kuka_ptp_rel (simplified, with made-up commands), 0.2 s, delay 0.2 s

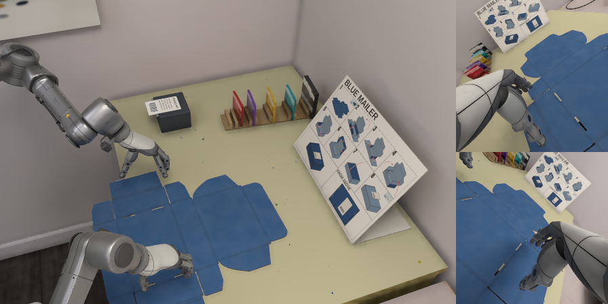R joints 19 28 -36 118 14 -86 38, 569 -155 80, -4 -1 -100, 98 21 -5, 85, tips 10 1 134, 25 101 136, 7 103 135, -11 104 131. L joints 42 54 -65 117 34 -67 73, 591 183 92, -14 -10 -99, -99 8 13, 104, tips 9 10 133, 25 -113 135, 6 -113 135, -11 -113 131. Torso joints 796. Base. Camera 534 -736 1074, 23 67 -71, 95 -32 1

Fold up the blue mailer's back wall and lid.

R: PTP_REL {A1 -0.83, A2 -1.82, A3 -2.04, A4 -0.10, A5 -3.88, A6 0.85, A7 1.23}
R: GRIP(75.5)
R: SET_thumb({thumb_x 1.1, thumb_y 7.4, thumb_z -0.2})
R: SET_index({index_x -0.4, index_y -4.5, index_z -0.3})
R: SET_middle({middle_x 0.0, middle_y -4.7, middle_z 0.0})
R: SET_ring({ring_x 0.0, ring_y -1.8, ring_z 0.0})
L: PTP_REL {A1 0.25, A2 -0.91, A3 2.73, A4 -2.82, A5 4.90, A6 -0.23, A7 3.48}
